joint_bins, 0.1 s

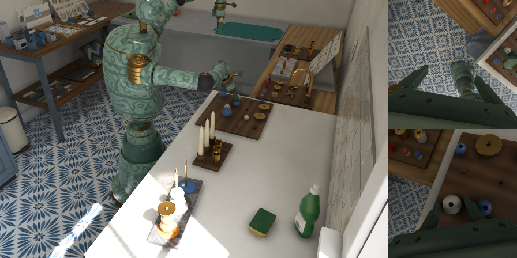R joints 93 17 -100 92 -147 82 52, 572 -23 30, 49 7 -87, 14 -99 0, 56. L joints 144 46 -117 87 163 -124 79, 483 308 314, 1 0 -100, 0 -100 0, 110. Torso joints 329. Base. Camera 312 -1606 945, 1 81 -59, 100 -1 1

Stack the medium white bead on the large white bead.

128 128 128 127 128 128 128 129 128 128 128 128 128 128 128 255 128 128 128 128
